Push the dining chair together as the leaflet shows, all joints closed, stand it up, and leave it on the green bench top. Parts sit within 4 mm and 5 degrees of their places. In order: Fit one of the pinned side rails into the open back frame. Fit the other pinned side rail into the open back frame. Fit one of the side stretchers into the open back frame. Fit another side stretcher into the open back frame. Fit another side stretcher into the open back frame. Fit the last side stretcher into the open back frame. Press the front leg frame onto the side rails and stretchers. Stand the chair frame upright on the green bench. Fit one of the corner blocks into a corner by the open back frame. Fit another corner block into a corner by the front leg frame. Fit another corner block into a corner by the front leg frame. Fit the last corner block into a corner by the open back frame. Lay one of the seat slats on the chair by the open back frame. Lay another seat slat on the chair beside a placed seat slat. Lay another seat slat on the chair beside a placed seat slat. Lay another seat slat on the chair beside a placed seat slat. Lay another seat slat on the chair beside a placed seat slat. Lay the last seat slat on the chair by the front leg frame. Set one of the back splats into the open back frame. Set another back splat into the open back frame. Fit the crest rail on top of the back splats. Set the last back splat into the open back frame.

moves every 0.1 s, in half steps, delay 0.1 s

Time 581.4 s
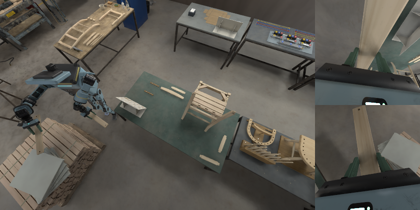C566 R200774315521572434412485455051e141772399 L301817368533592478555501583052e329727432

B452519491
B450520491
B447521490
B444522490
B442523490
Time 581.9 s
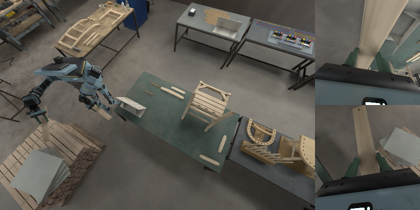C566 R207774341519572434411485458051e151772429 L310817391532592477558501581052e339727455

B441524489
B439525489
B436526488
B435526488
B434526488
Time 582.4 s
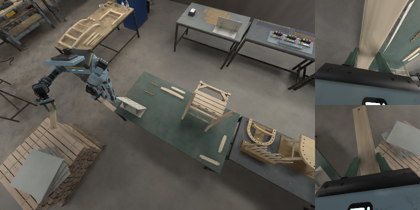C566 R216774374516572433409485462051e164773465 L321817420531592476561500579052e354727482

B433527488
B431528488
B431528487
B429529487
B428529487
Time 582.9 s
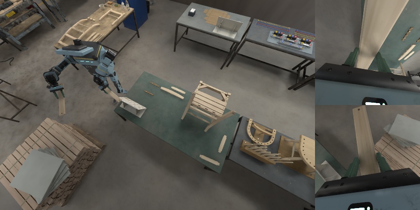C566 R228774411513572432407485466051e181772504 L335816451529592474565501576052e371727512

R502498502 B429529487
B429529487
B428529487
B428529487
B429528487
